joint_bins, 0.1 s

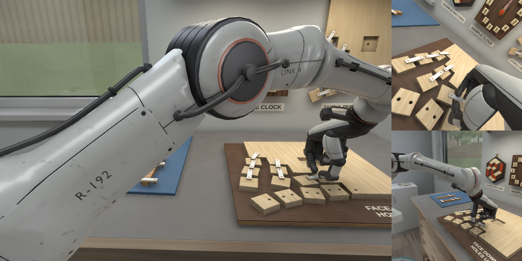R joints 79 50 53 13 79 -99, 323 -692 49, -4 4 -100, 98 -22 -4, 4, tips 24 49 155, 25 87 159, 9 62 105, -14 57 93, -30 56 85. Torso joints 524. Base. Camera -145 -185 389, 90 -28 -32, -30 -95 -1

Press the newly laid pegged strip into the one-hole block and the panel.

128 127 131 130 125 127 7 128 128 128 128 128 128 128 128 128 128 128 128 128 128 128 128 128 128 128
